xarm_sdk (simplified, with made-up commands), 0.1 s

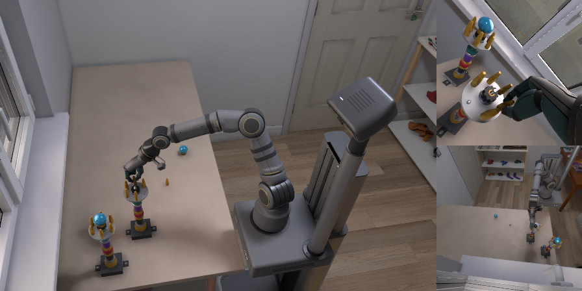R 539 -183 280, 1 0 -100, 100 -1 1, 0, tips 9 33 103, 15 49 105, 6 38 54. Base. Camera 498 840 1453, -18 -69 -70, -98 20 5
arm.set_servo_cartesian([538.8, -182.9, 280.2, 179.5, 0.1, 89.7])
arm.set_gripper_position(0)
arm.move_thumb(8.5, 32.7, 103.5)
arm.move_index(15.3, 49.4, 104.8)
arm.move_middle(5.7, 37.8, 53.9)
base.move(0.0, 0.0, 0.0)

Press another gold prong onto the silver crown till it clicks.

arm.set_servo_cartesian([537.8, -183.3, 265.6, 179.8, 0.1, 89.6])
arm.move_thumb(19.5, 64.7, 84.5)
arm.move_index(20.2, 17.6, 85.1)
arm.move_middle(5.7, 37.7, 52.8)
base.move(0.0, 0.1, 0.0)
